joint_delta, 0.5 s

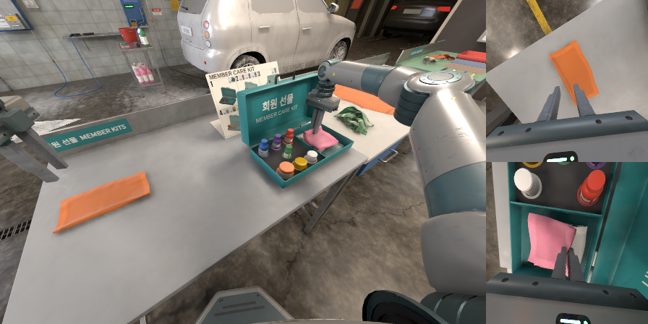R joints 101 35 -112 51 -74 88 -103, 750 -429 905, -8 -3 -100, 90 44 -9, 6. L joints 124 72 -104 116 107 -102 -40, 468 433 1042, 0 0 -100, 99 10 0, 34. Torso joints 622. Base. Head -7 45. Camera 136 -9 1350, 70 -9 -71, -12 -99 0

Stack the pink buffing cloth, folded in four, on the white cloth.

R483476503458501496486499 B500500500
